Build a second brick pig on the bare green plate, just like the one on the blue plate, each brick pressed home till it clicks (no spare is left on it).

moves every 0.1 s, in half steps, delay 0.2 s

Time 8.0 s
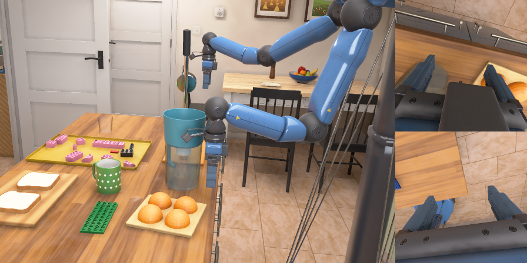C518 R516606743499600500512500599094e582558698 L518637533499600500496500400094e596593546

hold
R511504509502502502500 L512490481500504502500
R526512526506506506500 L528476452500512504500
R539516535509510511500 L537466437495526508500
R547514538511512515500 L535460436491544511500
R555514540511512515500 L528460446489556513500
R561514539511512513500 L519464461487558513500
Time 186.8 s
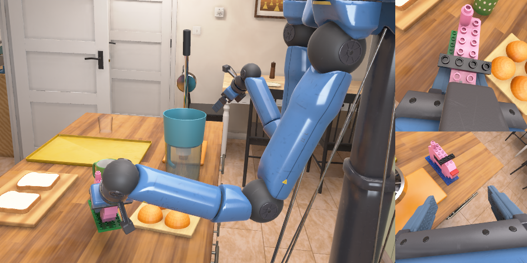C518 R530603648462567563560466572094e585613557 L447631474474567570594500535036e540607447

L478532547498534502500
L486530528498520500500
L493524513500510500500
L499518504
L500512500
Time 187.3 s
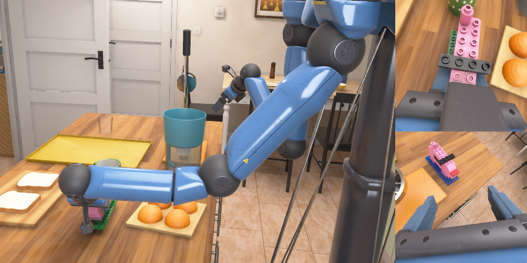C518 R530603648462568563560466572094e585613557 L439640490503567574600500497036e517594450

L500508500
L500504500
L500502500
hold
hold
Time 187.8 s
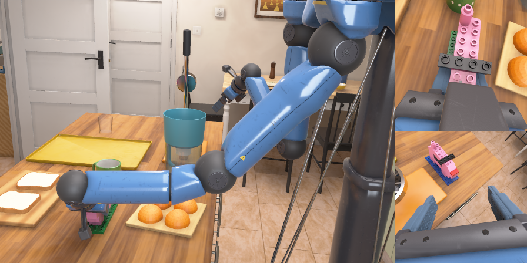C518 R530603648462567563560466572094e585613557 L439644491504567574600500495036e516593451

L500502498500500500540
L500502500500500500540
L500502500500500500540
L500502500500500500540
L500502500500500500540
L500500500500500500540
L500498500500500500531
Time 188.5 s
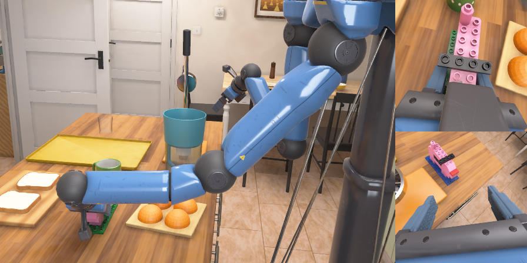C518 R530603648462567563560466572094e585613557 L439644490504567574600500495055e516593451

hold
hold
hold
hold
hold
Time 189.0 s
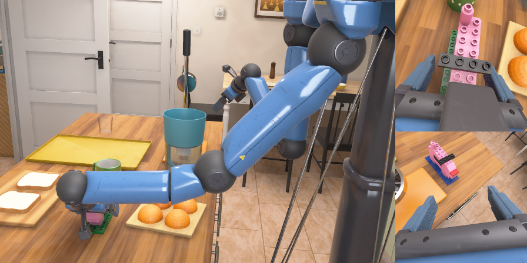C518 R530603648462567563560466572094e585613557 L439644490504567574600500495094e516593451

L502494492
L501480478
L498462459500498500500
L496446442500492500500
L498438430500484500500
L504434423500478500500
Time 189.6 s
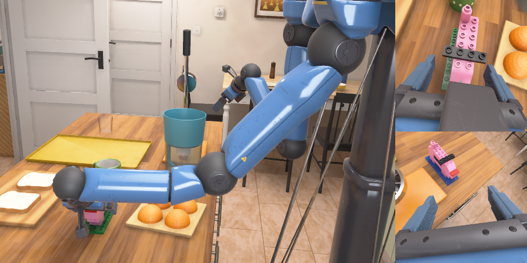C518 R530603648462568563560466572094e585613557 L438638484502567574600500497094e516593448

L517438426500472500500
L537446432500468500500
L549458441502468500500
L552472456502472500500
L543484472500482498500
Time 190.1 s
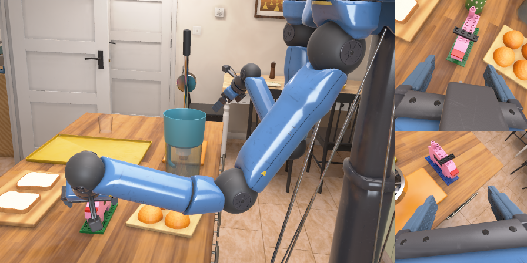C518 R530603648462567563560466572094e585613557 L443622464483568572597500522094e527600442

L521494488500492498500
hold
hold
hold
hold
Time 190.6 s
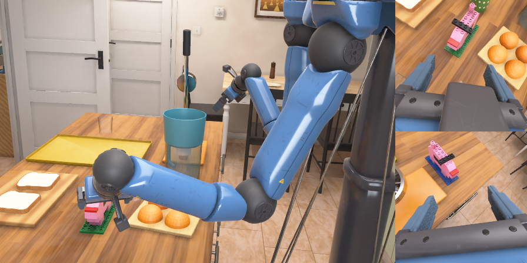C518 R530603648462567563560466572094e585613557 L451619458475567570594500534094e537605441

L502498500
hold
hold
hold
hold
hold
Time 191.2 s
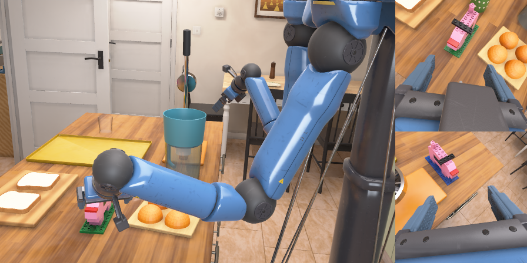C518 R530603648462567563560466572094e585613557 L451619458475567570594500534094e537605441

hold
hold
hold
hold
hold
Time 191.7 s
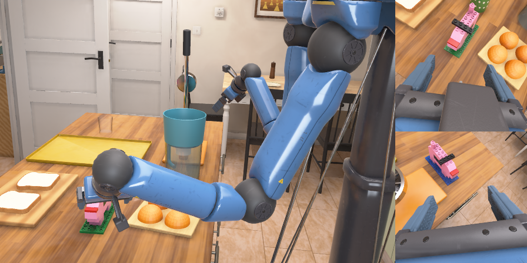C518 R530603648462567563560466572094e585613557 L451619458475567570594500534094e537605441

hold
hold
hold
hold
hold
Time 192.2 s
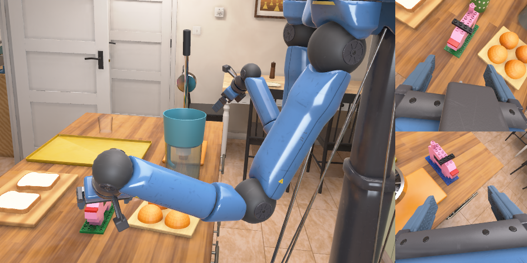C518 R530603648462567563560466572094e585613557 L450619458475567570594500534094e537605441

done
